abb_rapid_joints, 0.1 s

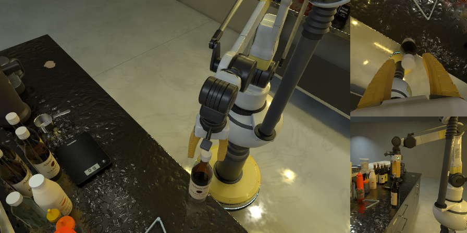R joints -63 9 107 0 90 156, 256 436 288, 0 0 -100, 100 -6 0, 70. Torso joints 131. Camera 340 860 958, 2 -65 -76, -100 -6 2
MoveAbsJ [-62.6,9.3,106.8,-0.1,90.0,155.9], vmax, fine, tool0;
g_MoveTo 70.1;
Set_torso [130.9];

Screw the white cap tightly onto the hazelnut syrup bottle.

MoveAbsJ [-62.7,8.2,103.1,-0.1,90.0,155.9], vmax, fine, tool0;
g_MoveTo 88.5;
